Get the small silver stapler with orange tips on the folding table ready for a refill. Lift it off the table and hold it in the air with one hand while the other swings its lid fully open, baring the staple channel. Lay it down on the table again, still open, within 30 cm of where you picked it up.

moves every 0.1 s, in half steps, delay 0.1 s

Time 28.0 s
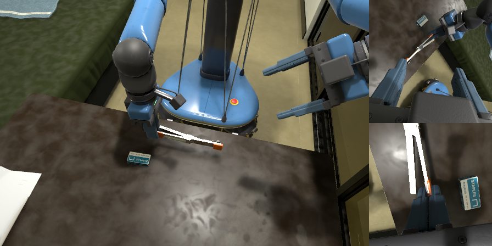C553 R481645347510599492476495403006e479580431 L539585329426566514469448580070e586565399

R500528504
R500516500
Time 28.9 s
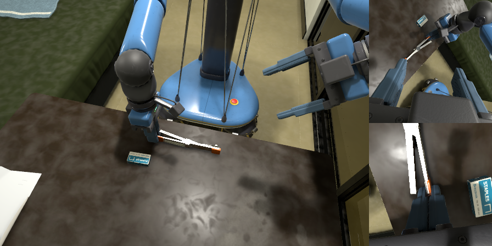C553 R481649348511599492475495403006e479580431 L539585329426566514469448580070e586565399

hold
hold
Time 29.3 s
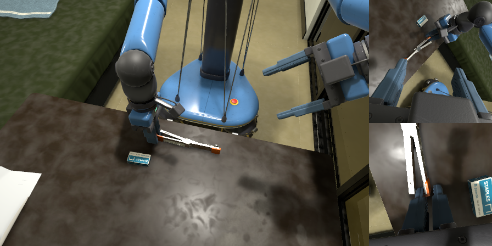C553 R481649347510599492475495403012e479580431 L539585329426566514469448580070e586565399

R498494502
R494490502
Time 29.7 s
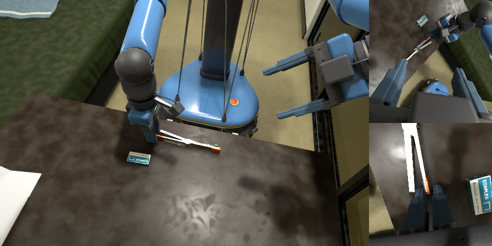C553 R479647348510599492475495403012e479581432 L539585329426566514469448580070e586565399

R490450505500500500540
R490436505500500500540
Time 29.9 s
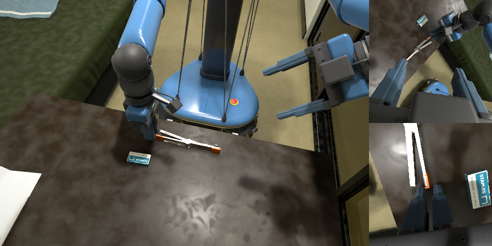C553 R479643348510599492475495403014e478583433 L539585329426566514469448580070e586565399

R494432506500500500540
R496440504500500500535
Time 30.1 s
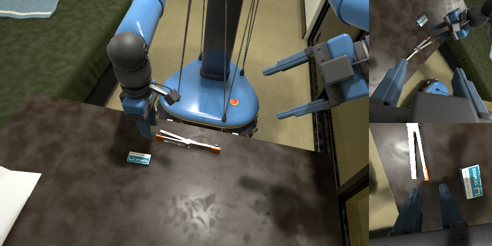C553 R478634349510599492475494403050e478583433 L539585329426566514469448580070e586565399

R498460502
R498480502
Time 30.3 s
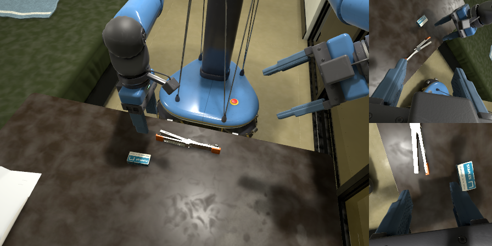C553 R477630349510599491475494403070e478583433 L539585329426566514469448580070e586565399

R500492502
R500498500
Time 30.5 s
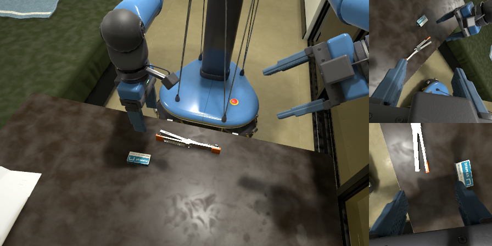C553 R477628349510599492475494403070e478583433 L539585329426566514469448580070e586565399

hold
hold
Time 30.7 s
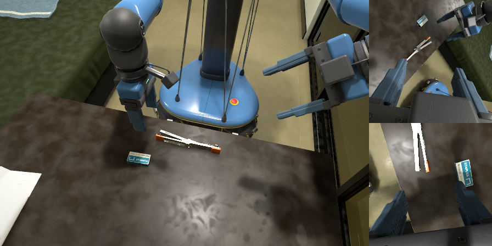C553 R477628349510599492475495403070e478582433 L539585329426566514469448580070e586565399

hold
hold
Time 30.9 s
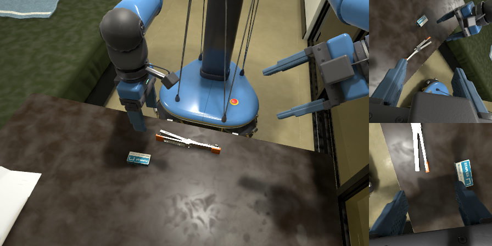C553 R477628349510599492475495403070e478582433 L539585329426566514469448580070e586565399

hold
hold
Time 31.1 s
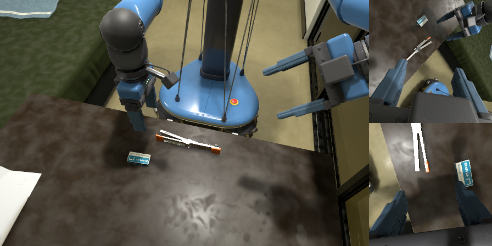C553 R477628349510599492475495403070e478582433 L539585329426566514469448580070e586565399

hold
hold
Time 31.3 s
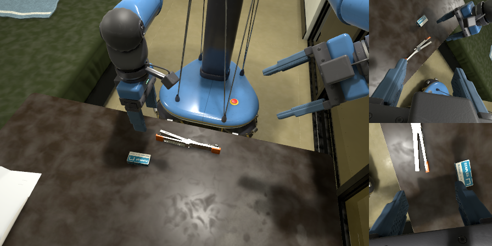C553 R477628349510599492475495403070e478582433 L539585329426566514469448580070e586565399

hold
hold
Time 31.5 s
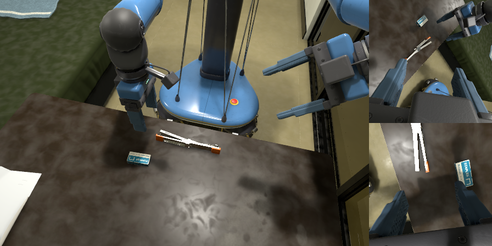C553 R477628349510599492475495403070e478582433 L539585329426566514469448580070e586565399

done
